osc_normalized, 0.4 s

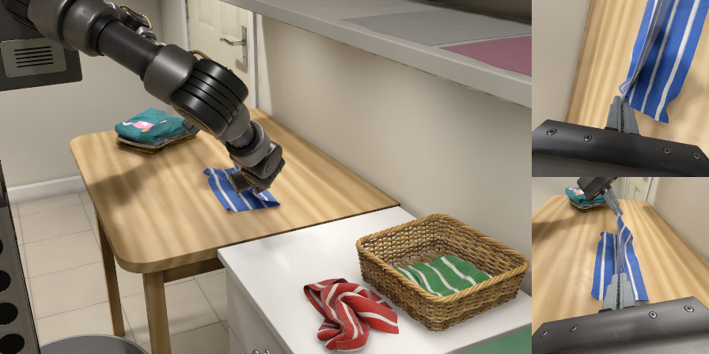R 483 -209 86, 20 84 -50, 95 -5 29, 2. L 519 39 95, 57 -34 -75, -79 1 -61, 2. Camera -36 -1467 691, 37 83 -40, 91 -42 -2

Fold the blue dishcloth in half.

[-0.162, 0.026, -0.160, -0.053, -0.111, 0.133, 0.99, -0.172, 0.024, -0.169, 0.031, -0.088, 0.023, 1.00]
